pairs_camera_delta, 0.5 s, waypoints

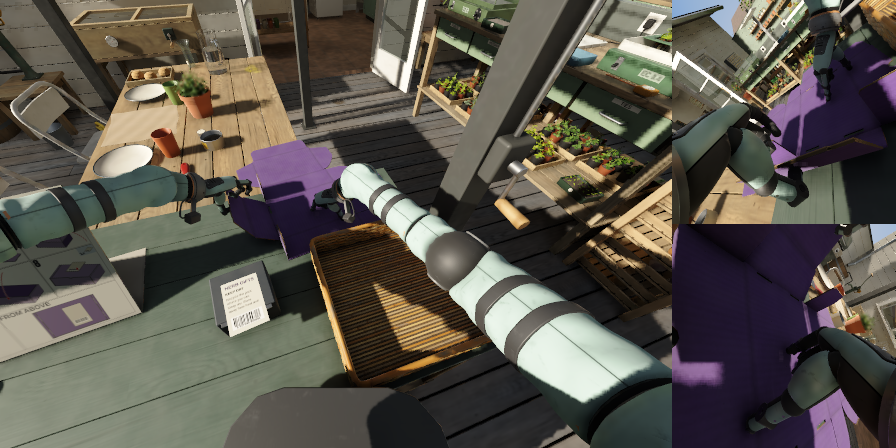R -28 -32 758, 6 49 87, -93 -29 23, 60, tips 13 -11 103, 13 88 104, 5 36 63. L -247 -55 661, 18 47 86, -63 73 -26, 29, tips 13 -11 90, 13 -67 91, 5 -36 62. Base. Head 0 45. Camera 579, 0 -63 -78

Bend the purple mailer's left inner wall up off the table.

R: position x=+2 y=+7 z=+8 rotation rx=-0.5 ry=+0.0 rz=+0.1 grip=-15 thumb thumb_x=+5 thumb_y=+7 thumb_z=+1 index index_x=+2 index_y=-5 index_z=+2 middle middle_x=+0 middle_y=+0 middle_z=+0 | L: position x=+66 y=-44 z=-5 rotation rx=+2.5 ry=+4.0 rz=-3.2 grip=-1 thumb thumb_x=+1 thumb_y=+0 thumb_z=-1 index index_x=+0 index_y=+0 index_z=+0 middle middle_x=+0 middle_y=+0 middle_z=+1 | base forward=+0 left=+0 turn_left=+0.0 | head pan=+0.1 tilt=+0.0
